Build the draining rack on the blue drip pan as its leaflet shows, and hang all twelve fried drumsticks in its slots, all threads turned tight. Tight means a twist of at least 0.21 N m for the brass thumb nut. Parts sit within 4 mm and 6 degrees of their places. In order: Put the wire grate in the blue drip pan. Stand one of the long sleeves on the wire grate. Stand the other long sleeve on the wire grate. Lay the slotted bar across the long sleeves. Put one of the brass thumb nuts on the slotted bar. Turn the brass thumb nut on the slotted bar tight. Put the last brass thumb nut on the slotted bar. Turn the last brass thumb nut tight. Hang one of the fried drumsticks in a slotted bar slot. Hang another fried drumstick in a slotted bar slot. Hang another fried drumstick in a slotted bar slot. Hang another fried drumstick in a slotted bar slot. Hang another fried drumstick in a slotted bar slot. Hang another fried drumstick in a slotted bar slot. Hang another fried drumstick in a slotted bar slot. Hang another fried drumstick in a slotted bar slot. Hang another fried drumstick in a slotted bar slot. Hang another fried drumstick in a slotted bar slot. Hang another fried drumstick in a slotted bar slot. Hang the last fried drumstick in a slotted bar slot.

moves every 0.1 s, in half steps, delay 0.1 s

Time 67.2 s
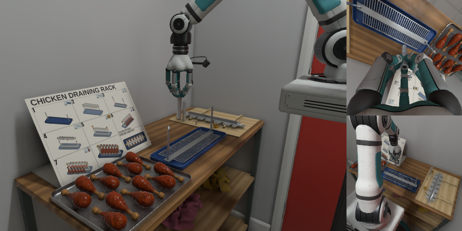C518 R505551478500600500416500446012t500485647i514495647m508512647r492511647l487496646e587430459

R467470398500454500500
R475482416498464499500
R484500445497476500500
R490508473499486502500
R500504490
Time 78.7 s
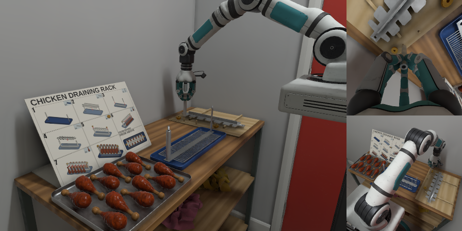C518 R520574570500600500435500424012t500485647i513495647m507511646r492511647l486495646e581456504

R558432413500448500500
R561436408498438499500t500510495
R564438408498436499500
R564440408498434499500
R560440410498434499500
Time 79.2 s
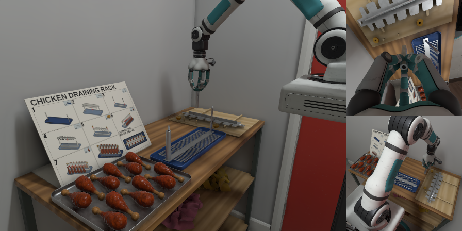C518 R538555543499600501488500401012t500485646i513496647m507511646r492511647l486496646e597432485

R556444415498438499500
R547460430498450499500
R535484454498466499500m494489493r509485490l512505493
R518500476498480499500
R506502492
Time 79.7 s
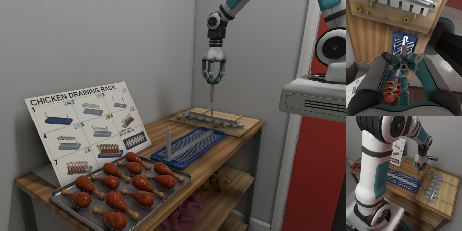C518 R548547527500600500528500404012t500485646i513496647m507511646r492511647l486496646e608423472

hold
hold
R504498501
hold
hold
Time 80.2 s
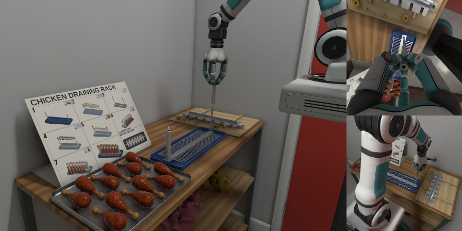C518 R548548527500600500528500404012t500485646i513496647m507511646r492511647l486496646e608423473

R504498501r509484489
hold
hold
Rt499510494m494490494l511505493
hold
R503500500
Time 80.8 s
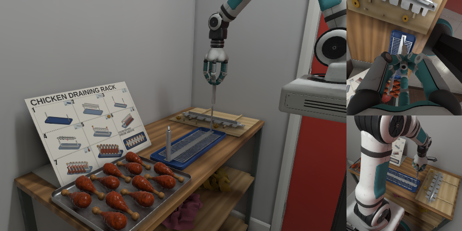C518 R549548527500600500528500404012t500485646i513496647m507511646r492511647l486496646e608423472

R500508500502500501500
R500516500
R502516501502500501500
R502514501
R503512500
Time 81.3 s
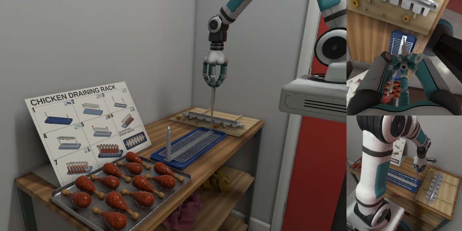C518 R548551528499600501528501404012t500485646i513496647m507511646r492511647l486496646e607424474

R503512500
R503512500
R503512500
R503508500t499510494m495490494r509483488l510505494
hold
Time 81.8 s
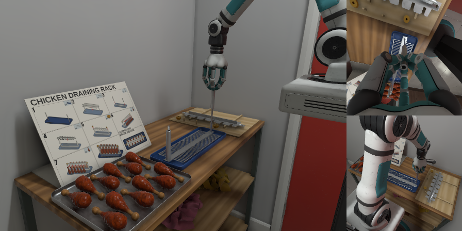C518 R548554528499600501528501404012t500485646i513496647m507511646r492511647l486496646e605425475

hold
R505512496
R505518496
hold
R505516496t500510496i486505492m493490493r509488492l513504493
hold
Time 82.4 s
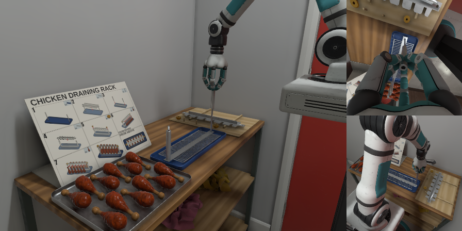C518 R548554528499600502528502404011t500485646i512495646m507510646r492510646l486495646e605425475

hold
R506522495
R504516495
hold
hold
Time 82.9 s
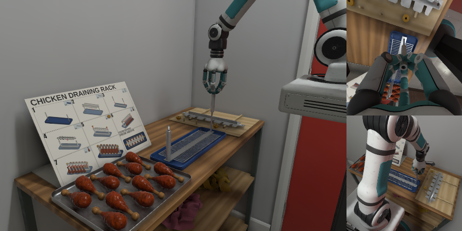C518 R549558527499600501528501404012t500485647i512495646m507511646r492511647l486495646e604426476

hold
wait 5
Ri486506492r509486491l514504492
hold
hold
R500518503
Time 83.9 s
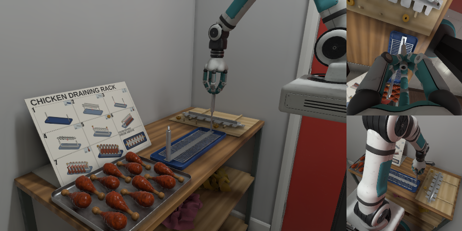C518 R549558527499600501528501404012t500485647i512495647m507511646r492511647l486495646e604425476

R500540507
R501556506
R502562501
R503564500
R503562500
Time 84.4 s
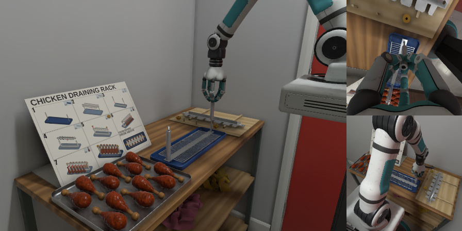C518 R548573528500600501528501404012t500485647i512495647m507511646r492511647l486495646e596432483

R503556500
R503544500
R503524500
hold
hold
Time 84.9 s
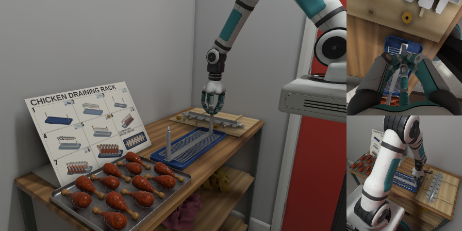C518 R548583528499600501528501404012t500485647i512495647m507511646r492511647l486495646e591436488

hold
Rt500509495i491504495r508488492l509502495
Rt500498500i502501501m500499499r502496497l498499501
Rt500471507i536490508m515519507r489515506l462488508
Rt500445505i580475497m531542507r469543505l430477501
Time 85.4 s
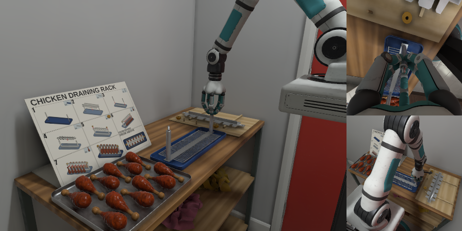C518 R548583527499600501528501404019t500479649i518494649m509513647r490512648l480493649e591436488

Rt500439501i591470483m542556501r462554502l415473486
R503500500t500454495i568477477m529540498r470542498
Rt500475494i532489482m518524495r483524495l466489483
Rt500487496i513496490m510514495r489515494
Rt500492497i506498494l489496491
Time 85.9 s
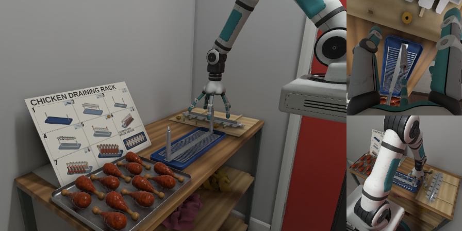C518 R548583527499600501528501404152t500413648i608465634m549567649r452566650l394466635e591436488

Ri505499495l493498494
Rt500498499i503499497l496499496
Rl497499497
Rt500503501m500500499r500499500
R504500515500508500500t500506501m498497500r502497500
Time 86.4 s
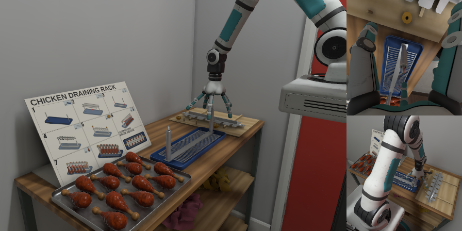C518 R548583527499600501528501404158t500409646i613463629m553573647r448572647l388463630e591436488

R506500535500520500500t500509500m496494500r504494500
R513502560500534500500t500511500m494492500r506492500
R516506582500546500500t500510500m494491500r506491500
R518506596499554502500t500508500m494492500r507491500
R519506602499558502500t500506500m494492500r507491500
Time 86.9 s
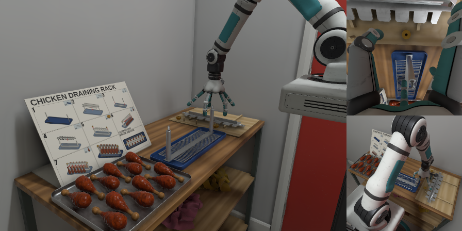C518 R551585545499600500493500400136t500424647i613463629m545562647r456561647l387463629e592442497

R520508607500560500500t500505500m494492500r507491500
R520510607501560498500t500505500m494492500r502497500
R518526593501552498500t500506500m498497500r502497500
R513546572500540500500t500507500m498497500r502498500
R508552543500526500500t500499500i499500501r503497500l501500501
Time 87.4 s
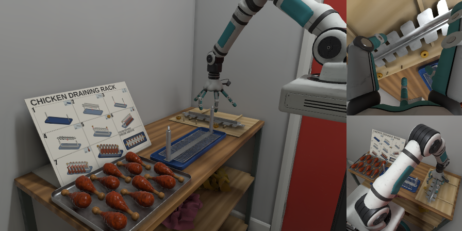C518 R555593573500600499443499418115t500434647i613463629m538553647r462553647l387463629e593455512

R504544518i500500501m500501500r500501500l500501500
R502526504t500500499m499499500r500499500l500501500
R501510498502500501500t500505500l500500499
Rt500508500m497496500r503495500l501500501
Rt500501500m501500500r500500499l499499500
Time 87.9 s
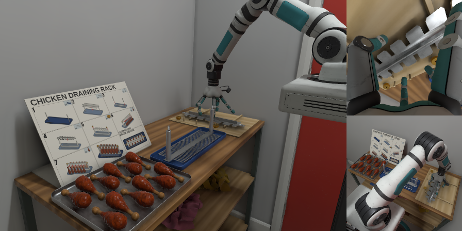C518 R555598574500600500441500419110t500437647i612464630m537551647r463550647l388464629e592461516

Rt500501500i501500499m500499500r501499500
Rm501501500r499502500
hold
R500498497i502499498
hold
hold
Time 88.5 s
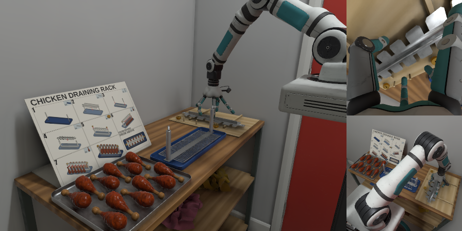C518 R555598574500600500441500419111t500436647i611464631m537551647r463551647l388464630e592460515

R503510500
R506524499
R506532499
R502530501
R501528498
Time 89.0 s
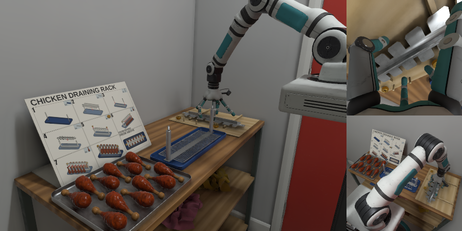C518 R556605574500600500441500419111t500436647i613463629m537551647r463552647l388464630e591465518

R501522498
R501512498
hold
hold
Rt500513500i503499497m494493500r505492500l497499497
Rt500511501m495494501r504494501
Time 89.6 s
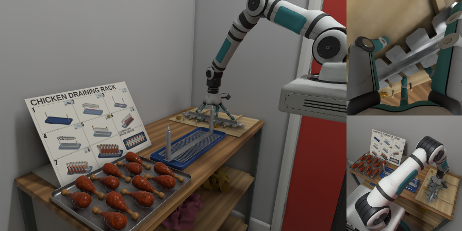C518 R556608574500600500441500419111t500436647i613463629m537551647r463551647l388464630e590467519

Rt500511501
Rt500509501i503499497m497495501r503496501l497499497
Rt500510501m497494501r503495501l497499497
Rt500511500i503499497m497494500r503495501
Rt500512499i503499497r502495500l497499497
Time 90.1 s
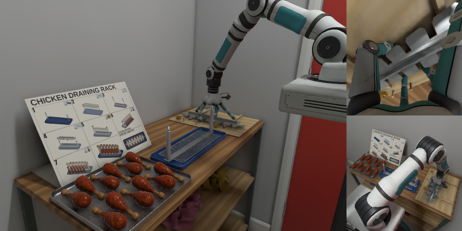C518 R556608574500600500441500419091t500449649i617462625m531545648r468545648l384462626e590467519

Rt500510499m501496500r500496500l497499497
Ri501500499m502497500r499496500
Ri501500499m503498500r498497500
R501500498500500500500
hold
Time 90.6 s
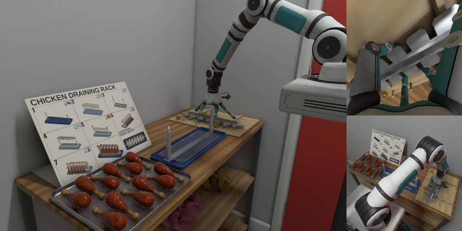C518 R556608574500600500441500419090t500452649i619461622m531546648r469546648l381461623e590467518

hold
R501496498
R501488498
R501468498
R500446497500502500500
R495424486500512500500
R488412476500522500500
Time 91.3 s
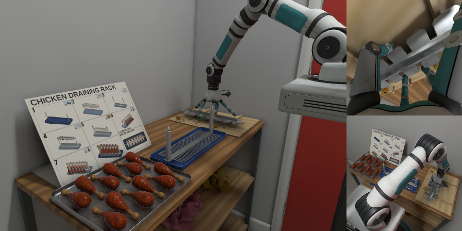C518 R555598573500600500438500421090t500452649i619461622m531546648r469547649l381461623e592459515

R482412467500530500500
R479418462500534500500
R478424459500538500500
R476428455498538499500
R476436452498536499500
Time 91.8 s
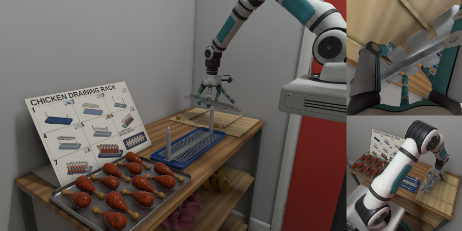C518 R549576563500600500416500446090t500452649i619461622m531546648r469547649l381461623e594444502

R475446444500536500500
R474460435500538500500
R472472427499538502500
R470488417499536502500
R468500409498536499500
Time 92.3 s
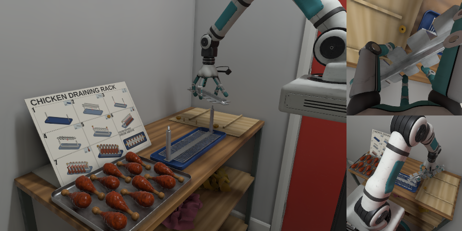C518 R542567544500600501402500478090t500452649i619461622m531546648r469547649l381461623e594436490

R466508405498536499500
R468510403500538500500
R470506407499538502500
R470500413499538502500
R472496421499538502500
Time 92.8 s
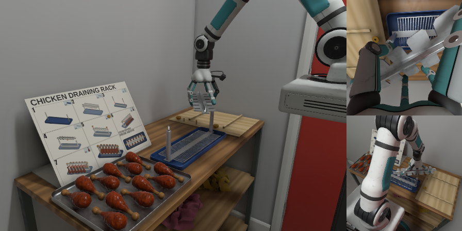C518 R532570518501600500401501514090t500452649i619461622m531546648r470547649l381461623e590433479

R475492424500536500500
R475488426500536500500
R476486429499538502500
R478490433499538502500
R478498439497534500500
